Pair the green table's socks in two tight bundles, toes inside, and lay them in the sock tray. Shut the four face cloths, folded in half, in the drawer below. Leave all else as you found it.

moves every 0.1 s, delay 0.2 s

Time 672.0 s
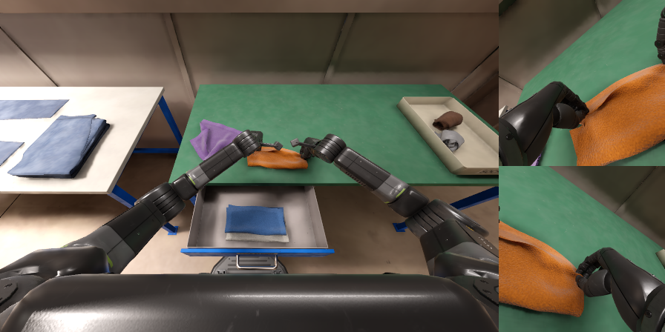C555 R560645364492599506521495598000t518547621i522561626m504556624r487552621l473554609e610598276 L511644374510599514484515402000t514451621i521449626m504452624r487453622l472451609e440609294 E500554

L498494499498501500500t502501500i499501498m500495500r500493500l500494500
L498490499497501501500t502513503i500492501m500492501r500491500l500489500
L498486500496500501500t501511503i501499499m500494501r500495500l500495500
L499486501494500501500t501515504i500495500m500491502r500492500l500494500
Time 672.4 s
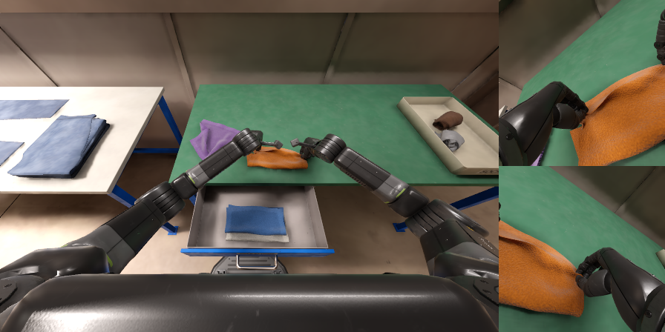C555 R560645364492599506520495598000t518547621i522561626m504556624r487552621l473554609e610598276 L510643373509599512483513402000t514451621i520445626m504449624r487448622l473447609e440608295 E500554

L499489501493500501500t500514501i500491499m500489500r500489500l501493500
L499493501492500501500t500516500i500485500m500485500r500484500l500488500
L499494500492500502500t500517500i500483500m500484500r500483500l500484500
L499495500491500502500t500518500i500483500m500483500l499482500
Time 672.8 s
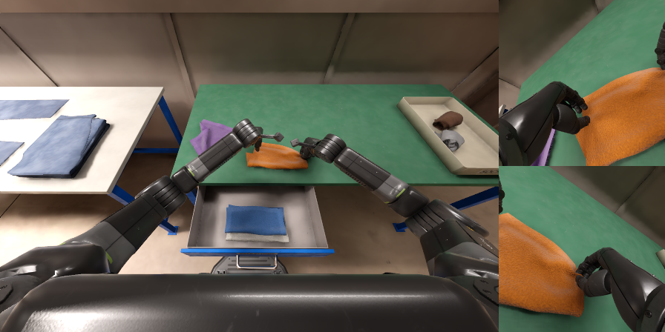C555 R560645364492599506521495598000t518547621i522561626m504556624r487552621l473554609e610598276 L510639374508600504483506402017t515469625i521437625m504437625r487436622l473437609e441605298 E500554

L499496499491500501500t500516500i500485500m500484500r500485500l500482500
L499498500491500501500m500490500
L499500500492500501500
L499501501492500502500l500499500
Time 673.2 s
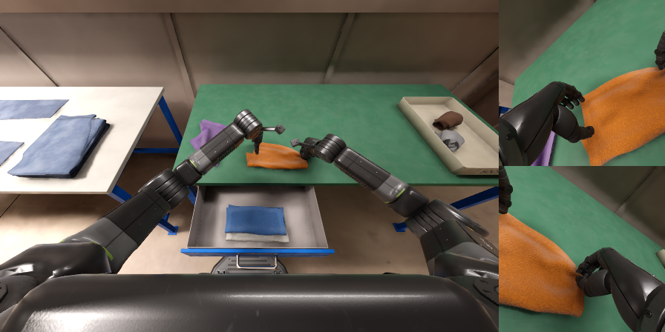C555 R560645364492599506520496598000t518547621i522561626m504556624r487552621l473554609e610598276 L510638373506600493483494402059t515490625i521416626m504416625r487417622l472413610e444602301 E500554

L499502500492500501500
L499502500493500501500
L499502500495500501500
L499501499497500501500
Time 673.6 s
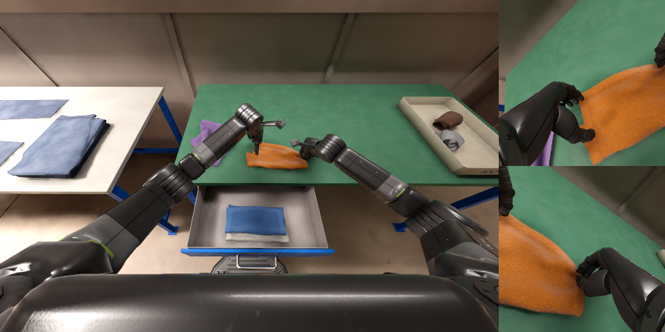C555 R560645364492599506520496598000t518547621i522561626m504556624r487552621l473554609e610598276 L510638373504598482483483403064t515493624i521414626m504413625r487413622l472411609e447599303 E500554

L499499500499500500500
hold
L499499500
hold
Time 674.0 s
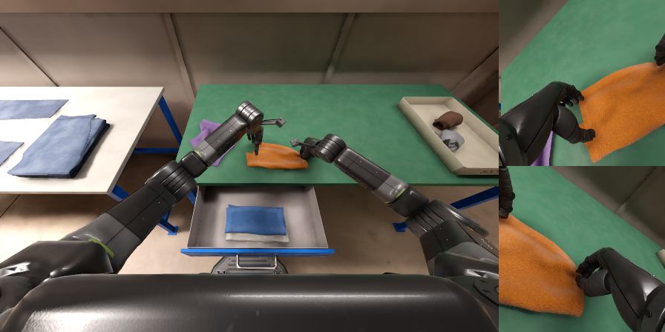C555 R560645364492599506520496598000t518547621i522561626m504556624r487552621l473554609e610598276 L510639373503598478483479404065t515493624i521414626m504413625r487413622l472411609e449597304 E500554

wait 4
L501500503
L503500507
L505500510e508489507
L506502511e508487508
L505503510e507488507
